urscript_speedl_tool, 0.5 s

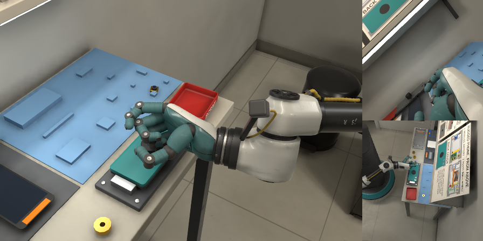R -61 423 401, -92 12 -38, -39 -9 91, 23, tips 16 20 107, 17 73 107, 6 43 73, -10 40 65, -21 39 58. Base. Camera 548, 3 68 73, 100 -5 0

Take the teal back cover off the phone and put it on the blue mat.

speedl(in_tool([-0.003, 0.049, -0.027, 0.38, 0.09, -0.21]), a=5)
rq_move(179)
set_thumb([0.000, -0.006, -0.002])
set_index([-0.001, 0.006, 0.001])
set_middle([0.000, 0.000, 0.000])
set_ring([0.000, 0.000, 0.000])
set_little([0.000, 0.000, 0.000])
set_base([0.000, 0.000, 0.000])
